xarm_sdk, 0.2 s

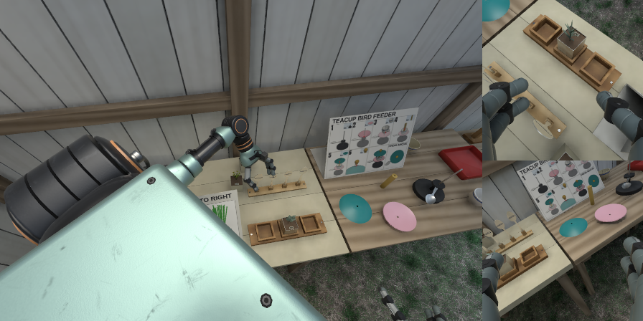R 404 -257 239, 78 50 -37, 42 -86 -29, 126, tips 0 -75 146, 12 74 147, -12 74 147. L 456 260 203, 1 -58 -81, -100 0 -2, 74, tips 0 46 145, 12 -45 146, -12 -45 146. Base. Camera 106 49 882, 43 40 -81, 68 -74 0
right.set_servo_cartesian([403.8, -256.6, 238.9, -142.4, -62.0, -8.1])
right.set_gripper_position(850)
right.move_thumb(0.0, -74.9, 145.6)
right.move_index(11.5, 73.6, 146.7)
right.move_middle(-11.5, 73.6, 146.7)
left.set_servo_cartesian([455.5, 259.8, 203.1, -178.9, -35.6, -90.5])
left.set_gripper_position(499)
left.move_thumb(0.0, 46.2, 145.4)
left.move_index(11.5, -44.9, 146.3)
left.move_middle(-11.5, -45.0, 146.4)
base.move(0.0, 0.0, 0.0)

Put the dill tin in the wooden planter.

right.set_servo_cartesian([403.5, -256.6, 238.9, -142.6, -62.0, -8.0])
left.set_servo_cartesian([447.3, 304.4, 204.9, -178.8, -36.1, -80.8])
left.set_gripper_position(539)
left.move_thumb(0.0, 49.5, 145.4)
left.move_index(11.5, -47.8, 146.3)
left.move_middle(-11.5, -47.9, 146.4)
base.move(0.1, -0.1, 0.0)
